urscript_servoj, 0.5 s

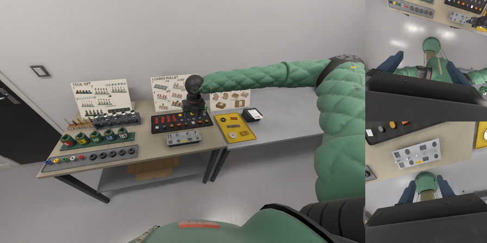R joints 95 48 -103 124 -92 80 -104, 621 -152 260, 0 0 -100, 0 -100 0, 55. L joints 161 54 -105 112 -35 113 -116, 419 262 870, 0 0 -100, 0 -100 0, 110. Torso joints 830. Base. Head -10 45. Camera 142 -13 741, 69 -12 -71, -17 -98 0
servoj([1.6615, 0.8423, -1.7962, 2.1717, -1.6144, 1.4017, -1.8133]) # right
rq_move(128) # right
servoj([2.8098, 0.9347, -1.8406, 1.9493, -0.6028, 1.9678, -2.0196]) # left
rq_move(0) # left
set_torso([0.830])
set_base([0.000, 0.000, 0.0000])
set_head([-0.1745, 0.7844])

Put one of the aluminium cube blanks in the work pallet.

servoj([1.5955, 0.7847, -1.8161, 2.0793, -1.6789, 1.3598, -1.8361]) # right
rq_move(135) # right
servoj([2.8088, 0.9344, -1.8411, 1.9485, -0.6037, 1.9676, -2.0205]) # left
set_base([0.000, 0.000, -0.0001])
